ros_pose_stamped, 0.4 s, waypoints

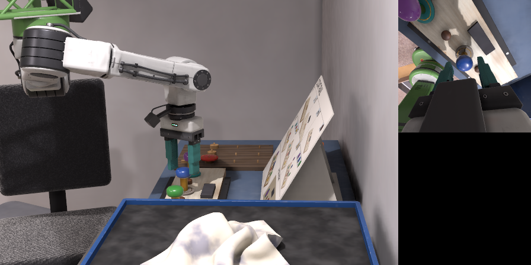R 546 -310 87, 0 0 -100, 37 -93 0, 54. Base. Camera -185 -1632 572, 49 83 -26, 86 -51 -3
pose: {position: {x: 0.5461, y: -0.3103, z: 0.0867}, orientation: {x: -0.982, y: -0.190, z: -0.002, w: 0.001}}
gripper: {position: 0.0540}
base: {forward: 0.0000, left: 0.0000, turn_left: 0.000}

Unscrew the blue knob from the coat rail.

pose: {position: {x: 0.5466, y: -0.3095, z: 0.0705}, orientation: {x: -0.982, y: -0.188, z: -0.001, w: 0.001}}
